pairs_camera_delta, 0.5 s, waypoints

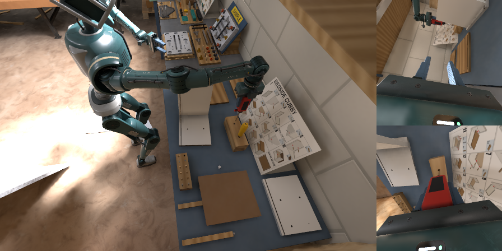R 262 -107 829, -1 55 83, 98 -15 11, 42. L -156 -498 1117, 78 53 -33, 0 53 85, 42. Base. Camera 1712, 1 -53 -85

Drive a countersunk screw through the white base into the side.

R: position x=-1 y=-7 z=-10 rotation rx=-0.1 ry=+0.1 rz=+0.0 grip=-22 | L: position x=+0 y=+0 z=+0 | base forward=+0 left=+0 turn_left=-0.1
